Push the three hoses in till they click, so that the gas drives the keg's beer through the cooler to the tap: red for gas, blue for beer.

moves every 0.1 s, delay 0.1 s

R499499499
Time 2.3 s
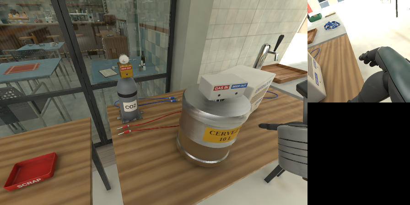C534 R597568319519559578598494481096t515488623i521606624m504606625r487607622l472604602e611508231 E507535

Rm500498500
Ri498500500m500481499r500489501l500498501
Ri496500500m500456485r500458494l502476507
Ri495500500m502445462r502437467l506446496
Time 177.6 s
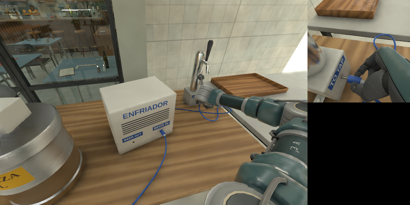C536 R571618415475576560596514523003t515534624i516559626m507545562r490543556l478542551e597558310 E456536

R502500495e504502496
Re501501498
R500498499
R498498502
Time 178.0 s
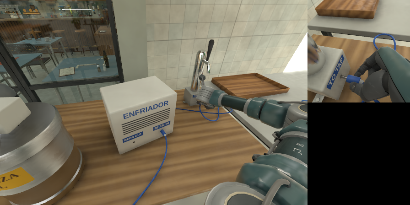C536 R572618414474576560596514523003t517533624i516558626m507545562r490543556l478542551e598558308 E456536

R498498504
R497498505
R497498505
R497498505t510536481
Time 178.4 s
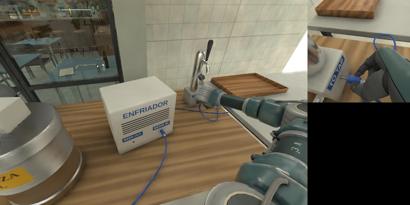C536 R571618415475576560596514523003t515534624i516558626m507545562r490543556l478542551e597558310 E456536

R496498504
R496499504
R495499503
hold
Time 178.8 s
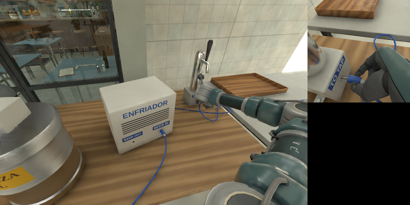C536 R571618416475576560596514523003t515534624i516559626m507545562r490543556l478542551e597558311 E456536

hold
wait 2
R497498503
hold
hold
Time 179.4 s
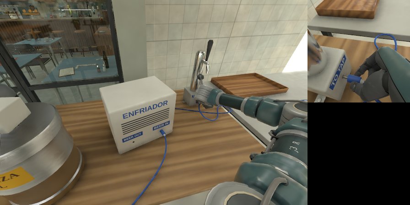C536 R571618416475576560596514523003t516535624i516559626m507545562r490543556l478542551e597558311 E456536

Rt509535483i508464480
R497498502t507527489i506472487
R498499501t503510497i502490497
R499500499t500499500i500501500
Ri500501500
R499500498t501499500i500501500
R500499494t501498500i500501500
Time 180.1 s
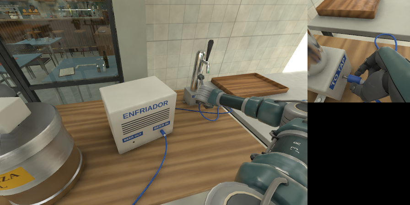C536 R571618415475576560596514523006t515533624i515562626m507545563r490543556l478542551e597558310 E456536

R502499489t500496500i499504499m500500502r500499501l500499501
R503499487r500499502l501497503
R503500488t499498500i500502499m500499507r500498506l501498505
Rt499500500i500499500m500499504r500499504
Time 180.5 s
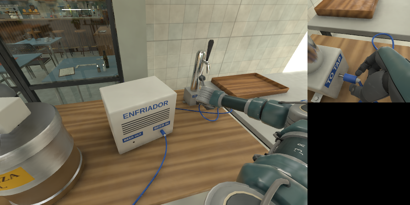C536 R572618412474576560596514523011t516529624i515566626m507545564r490542558l479539553e600558307 E456536

R500499497m499499507r500499507
R499499499m499500505l500500502
Rm500500505r500499503
Rt499502500i500496500r500500502l500500503
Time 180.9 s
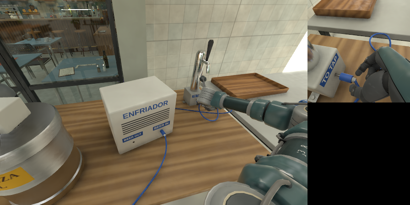C536 R572618411474576560596514523010t515529624i515565626m506543572r490540565l479539557e600558306 E456536

Rt500504500i501494500r500500501
R498500499t500504500i501494500
Rt500504500i501494500
Rt500504500
